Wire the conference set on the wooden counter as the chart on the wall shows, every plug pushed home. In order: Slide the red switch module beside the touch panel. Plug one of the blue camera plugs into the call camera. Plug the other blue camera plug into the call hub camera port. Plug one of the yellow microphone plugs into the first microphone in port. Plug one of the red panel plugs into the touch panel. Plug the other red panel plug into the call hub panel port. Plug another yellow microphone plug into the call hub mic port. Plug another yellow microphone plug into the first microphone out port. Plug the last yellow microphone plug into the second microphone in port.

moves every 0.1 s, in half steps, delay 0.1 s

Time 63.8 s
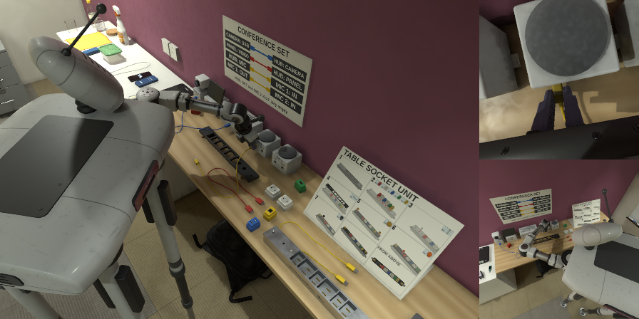C543 R514743537529594520560499420014e407681536

hold
R502498500500500498513
Re500490498
hold
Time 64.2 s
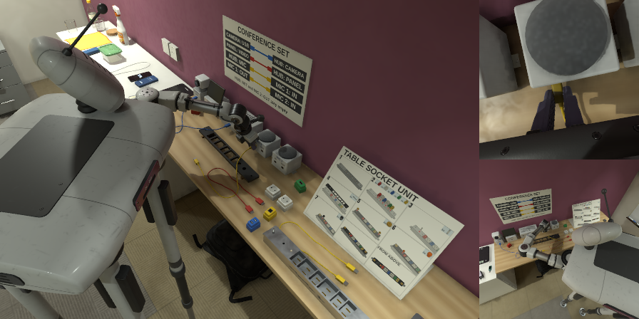C543 R514743537530593521560499420014e407681536

hold
hold
R495490497
R489474493
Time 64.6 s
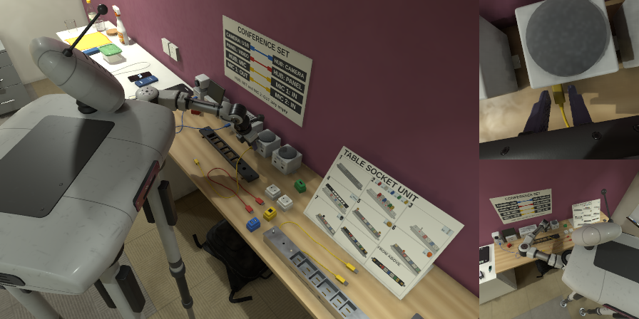C543 R514743537531593521560498420027e407680536

R481450487
R474436479500502500506
R469438466500512502500
R474452455500522502500e468474494
